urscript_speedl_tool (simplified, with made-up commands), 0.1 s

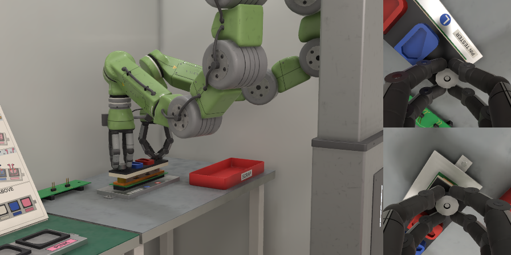R -104 323 1637, 0 100 0, 99 0 10, 4, tips 19 -10 146, 18 10 147, -18 11 147, -18 -10 146. L -188 323 1502, 0 100 0, 27 0 -96, 1, tips 18 8 146, 18 -8 146, -18 -8 146, -18 9 146. Base. Camera 407, 0 15 99, 100 0 0

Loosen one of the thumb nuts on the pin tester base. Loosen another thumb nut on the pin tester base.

right: speedl(in_tool([0.001, 0.003, -0.001, -0.01, -0.01, -2.21]), a=5)
right: rq_move(250)
right: set_thumb([0.000, 0.000, 0.000])
right: set_index([0.000, 0.000, 0.000])
right: set_middle([0.000, 0.000, 0.000])
right: set_ring([0.000, 0.000, 0.000])
left: speedl(in_tool([0.000, 0.000, 0.004, -0.01, 0.01, -2.22]), a=5)
left: rq_move(255)
left: set_thumb([0.000, 0.000, 0.000])
left: set_index([0.000, 0.000, 0.000])
left: set_middle([0.000, 0.000, 0.000])
left: set_ring([0.000, 0.000, 0.000])
set_base([0.000, 0.000, 0.00])
